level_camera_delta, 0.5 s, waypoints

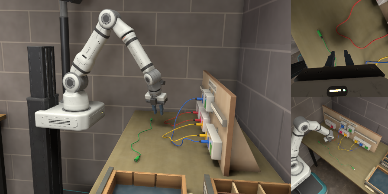R 82 385 1413, 18 93 33, 88 -1 -47, 29. Base. Camera 476, 0 21 98, 100 -2 0

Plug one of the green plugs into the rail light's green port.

R464512610505458499500
